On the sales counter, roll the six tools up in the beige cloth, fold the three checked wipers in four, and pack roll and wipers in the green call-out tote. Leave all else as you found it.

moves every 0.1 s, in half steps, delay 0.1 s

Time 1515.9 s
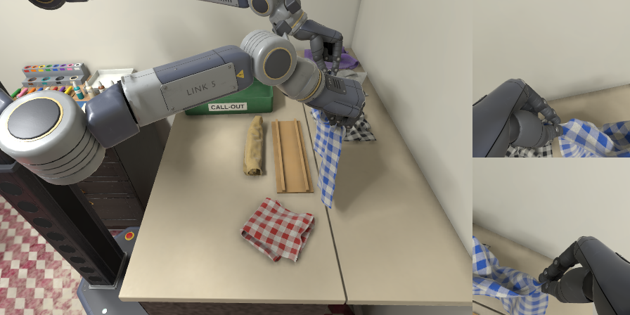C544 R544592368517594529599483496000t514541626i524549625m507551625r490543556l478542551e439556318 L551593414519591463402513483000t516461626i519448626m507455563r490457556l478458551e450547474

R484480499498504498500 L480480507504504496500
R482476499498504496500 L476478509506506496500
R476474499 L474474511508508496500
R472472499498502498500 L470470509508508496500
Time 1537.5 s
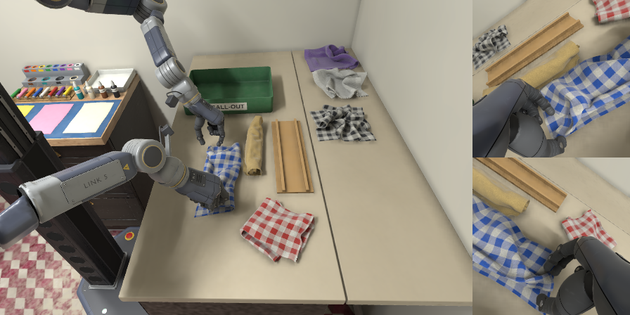C544 R470650366492598516600508502035t515522624i524571625m506572625r490540566l478539559e400583295 L470650423490598484401492511021t516478624i515428626m507457574r490460566l478461559e423575507

R494482498502498492500e490492490 L496480506498502494500
R494484498 L496484504498500494500
R496488498500500498500 L498488502
R498494498500500498500
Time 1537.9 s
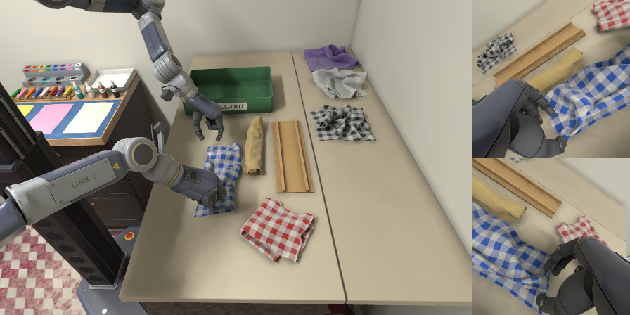C544 R470646365496598517600504503035t515522624i524571625m506572625r490540566l478539559e399582293 L469646424495598483401497512021t516478624i515428626m507457574r490460566l478461559e421574509

hold
hold
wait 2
Rt500500501i500502501m500499500
Rt500493502i499510502m499492496
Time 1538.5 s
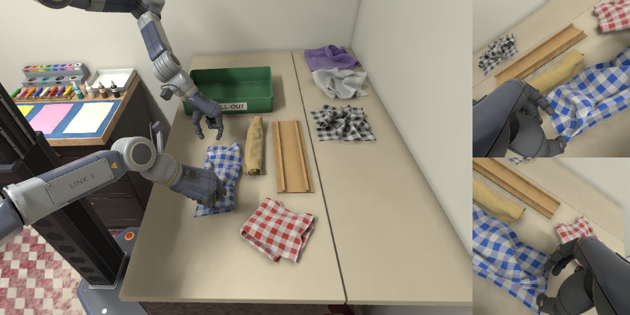C544 R470646365496598517600503503035t515522624i524571625m506572625r490540566l478539559e398582293 L470646424495598483401497512021t516478624i515428626m507457574r490460566l478461559e421574509

Rt500480502i496523502m498478479
Rt500471499i493529498m499473459
Rt500473497i493524496m501481459
Ri495512496
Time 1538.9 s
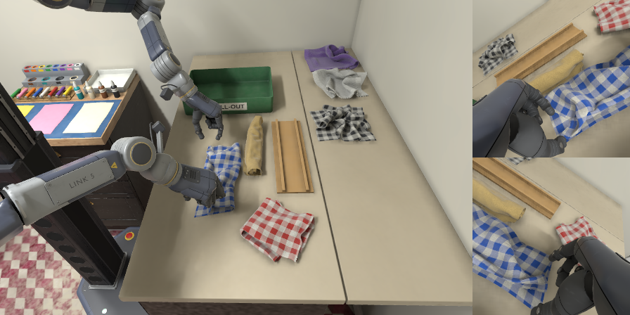C544 R470646365496598517600503503057t515499626i519597627m505546595r490540566l478539559e398582293 L470646424495598483401497512021t516478624i515428626m507457574r490460566l478461559e421574509

Rm501500488
Rm500500495
Rm500500496
hold
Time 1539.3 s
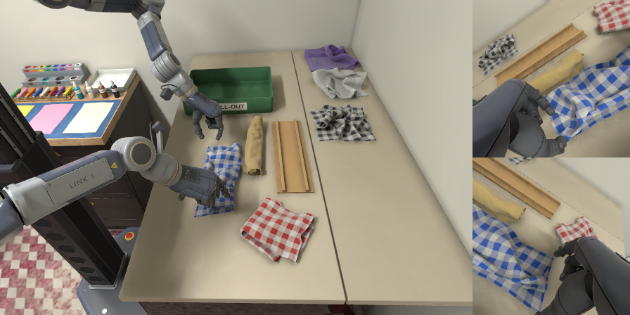C544 R470646365496598517600503503072t515488623i516605624m506544575r490540566l478539559e398582293 L470646424495598483401497512021t516478624i515428626m507457574r490460566l478461559e421574509

Rt500505502i499488502 L498498500500500498500t500503500i500498500
R500498502t500511502i499482502 L502498498500500496500
Rt500511501 L508500496500498492500
R502498502t500512500i500489500 L514500495498496488500
R504498502500498500500i500490500 L518498493499496486500
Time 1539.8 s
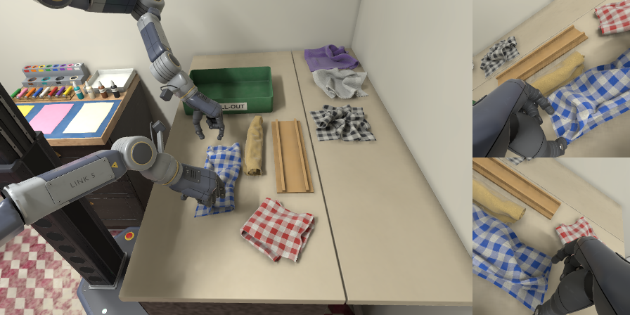C544 R470646365496598517600503503056t515496625i515589626m506543574r490540566l478539559e399582293 L471646424498599483401500511024t515480624i515426626m507457574r490460566l478461559e421575508

R504498502i500490500 L520498491501496486500
R506498502t500503498i500490500 L520500491501496486500
R506498502498500502500t500509500i500495500 L518502493499494486500
R504498502498498502500t500512500i500496500 L518500493499494486500
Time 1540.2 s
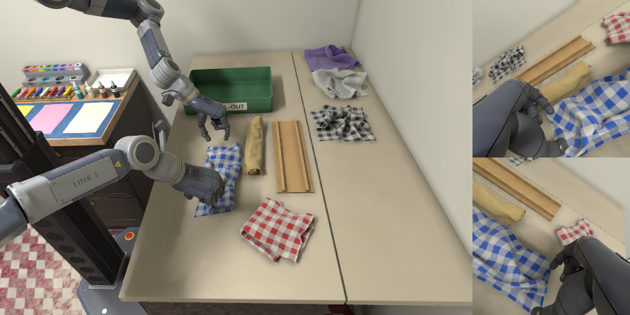C544 R472645366496598517600504504040t515505624i515577626m506543574r490540566l478539559e401581294 L477646422510598483401511507024t515481624i515426626m507457574r490460566l478461559e419582505

R504496504t500512500 L520498493499496486500e499518484
R504496504t500500499i500496500 L520500491501496486500e501516484
R504498502t501510499i502486497m500500498r500500499l501500499 L518500491501494486500e499520482
R504498502t500503500i500500499m500501500r500500501l501500500 L518500493499494486500
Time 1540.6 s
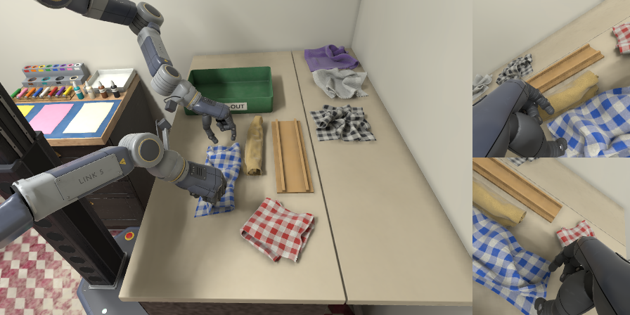C544 R473645367495599516600505505028t515515624i515574626m506543574r490540566l478539559e403580294 L482646420521596483402522503024t515481624i515426626m507457574r490460566l478461559e418586502

R506498502500498502500i500503500m500500501 L518502493499496484500
R506498502r500500501l500500501 L516504493499496486500
R504498504 L510510496498496488500
R504496504498500500500 L506516500500498488500
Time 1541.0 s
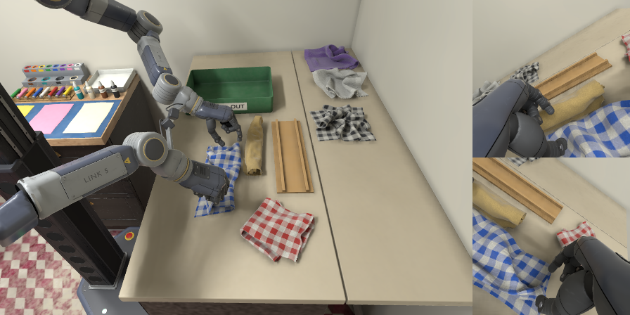C544 R475645367494598516600506506024t515519624i515574625m506543575r490540566l479539559e405580295 L487647418531593483405532500024t515481624i515426626m507457574r490460566l478461559e416591498

R504496502498498500500 L504516500500500490500
R506498502 L502514500500500494500
R506498502 L500512500
R504498502500500502500 L498512500
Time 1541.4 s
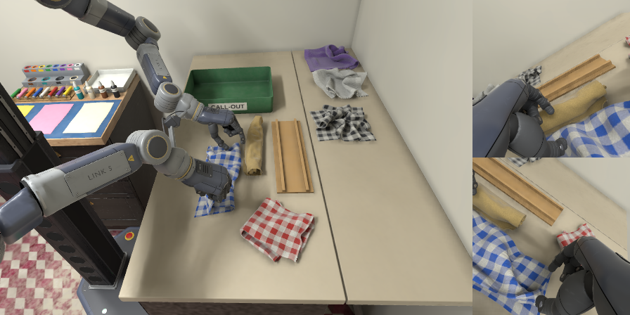C544 R476645367493599515600506506024t515519624i515574625m506543575r490540566l479539560e406579295 L488650418537592484407537499024t515481624i515426626m507457574r490460566l478461559e414594497

R504500502 L498510500
R504500502500498500500 L498510502
R504502502500498500500 L498508502
R504502502 L496508500e502500496
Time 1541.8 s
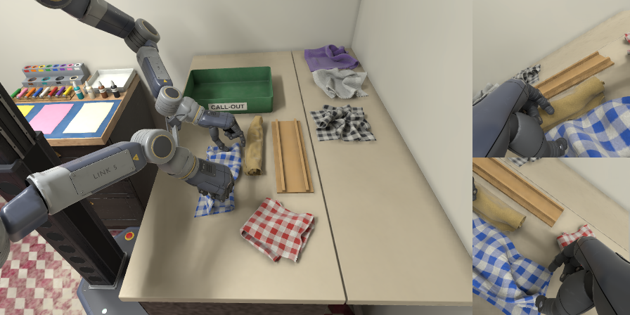C544 R478645368492599515600507507024t515519624i515574625m506543575r490540566l479539560e408579296 L488653418537592484407537499024t515481624i515426626m507457574r490460566l478461559e414595496

R504502502 L496506500e504500496
R504502502500498502500 L498504500e502502498
R504502500 L498502502e500502498
R504502500 L496498502500498500500e500500498
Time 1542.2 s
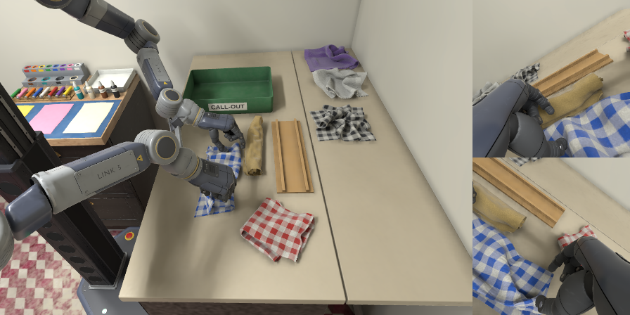C544 R479646368491598515599508508024t515519624i515574625m506543575r490540566l479539560e410578297 L488654418537592484407537499024t515481624i515426626m507457574r490460566l478461559e414595496

R504502502 L490498502e498500500
R504502502500498500500 L486500501498498500500e496502500
R504502500 L486500501500496500500
R504502500 L486498501500496502500
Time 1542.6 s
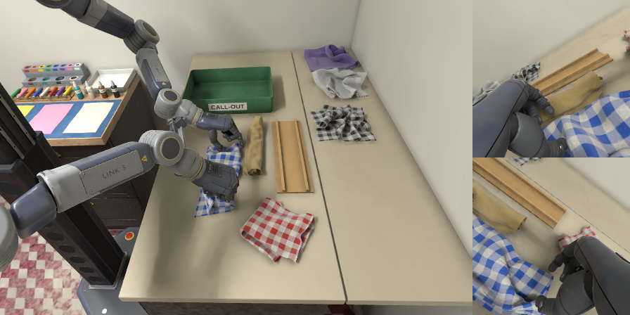C544 R481646368491598515599508509024t515519624i515574625m506543575r490540566l479539560e411578297 L486654419537591484407537497024t515481624i515426626m507457574r490460566l478461559e413595496

R504504502500498502500 L486498501
R504504502 L486500501500498502500
R504502500 L486500501500496502500
R502502500 L486498501
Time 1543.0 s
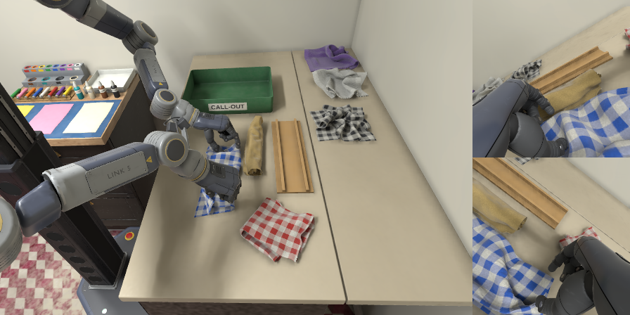C544 R482647368489598514599509510024t515519624i515574625m506543575r490540566l479539560e412577298 L484654419536592485407536496024t515481624i515426626m507457574r490460566l478461559e412596496

R502502502500498500500 L486498501500498502500
R504502502 L486500501500496502500
L488500502
R500500500 L492500502
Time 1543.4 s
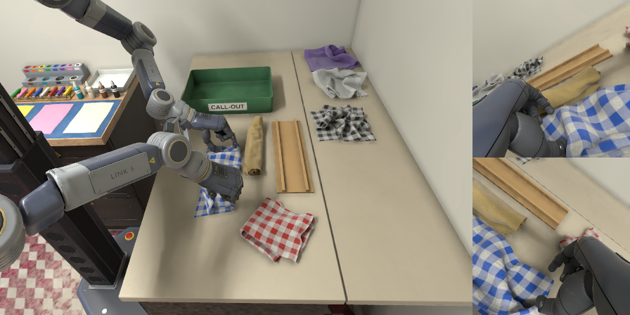C544 R483648369489598514599509511024t515519624i515574625m506543575r490540566l479539560e413577299 L481655419535592485406534493024t515481624i515426626m507457574r490460566l478461559e410597496

hold
hold
R498498502500500502500
hold
